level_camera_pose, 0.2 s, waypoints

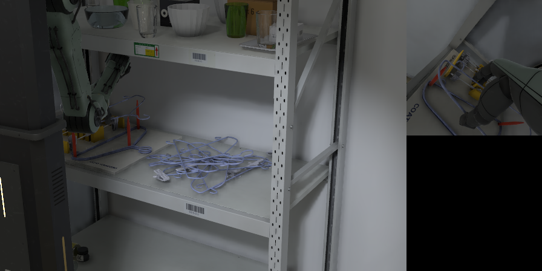R -393 750 2241, 5 99 12, -79 -3 61, 89, tips 20 4 149, 30 112 152, 9 113 150, -13 52 68. Base. Camera 901, 0 35 94, 100 1 0
R402687810505599512421497561089t500500500i500500500m500500500r500500500 B500500500

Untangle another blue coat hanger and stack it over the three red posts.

R402694810505599512421497561074t499521500i500496501m499484499
